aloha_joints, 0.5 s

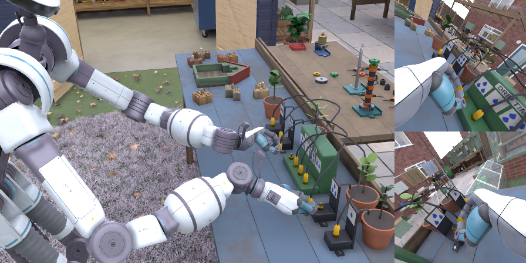R joints 50 23 -33 86 -26 -61 139, 921 -251 78, 86 23 -46, 25 -97 -1, 2, tips 24 41 133, 27 71 135, 9 56 78. L joints 64 22 -59 83 -22 -71 155, 924 103 78, 85 -27 -45, -31 -95 0, 2, tips 24 -41 133, 27 -71 135, 9 -56 78. Torso joints 482. Base. Camera 468 -1301 954, 8 87 -48, 99 -11 -4
[1.122, 0.391, -1.033, 1.442, -0.378, -1.246, 2.709, 0.02, 0.024, -0.041, 0.133, 0.027, -0.071, 0.135, 0.009, -0.056, 0.078, 0.879, 0.405, -0.568, 1.502, -0.448, -1.060, 2.428, 0.02, 0.024, 0.041, 0.133, 0.027, 0.071, 0.135, 0.009, 0.056, 0.078, 0.482, 0.000, 0.000, 0.000]

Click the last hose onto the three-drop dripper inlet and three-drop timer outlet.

[1.137, 0.299, -0.974, 1.299, -0.432, -1.156, 2.717, 0.00, 0.026, -0.049, 0.130, 0.029, -0.063, 0.131, 0.009, -0.056, 0.078, 0.958, 0.345, -0.587, 1.362, -0.470, -1.010, 2.451, 0.00, 0.025, 0.048, 0.130, 0.028, 0.063, 0.131, 0.009, 0.056, 0.079, 0.483, 0.000, 0.000, 0.000]
